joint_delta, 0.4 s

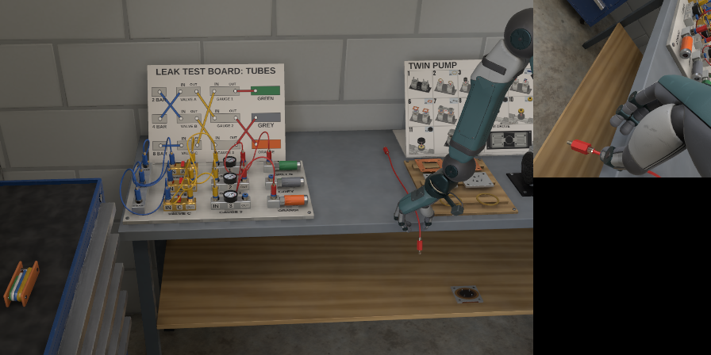R joints 46 40 130 -21 -38, 352 -319 818, -27 -26 -93, 94 -28 -19, 26, tips 15 26 124, 24 67 125, 6 68 125. Torso joints 661. Base. Camera 837 1035 1797, -6 -85 -52, -100 7 0

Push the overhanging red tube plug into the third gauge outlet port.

R516600482409496501t500500500i500501500
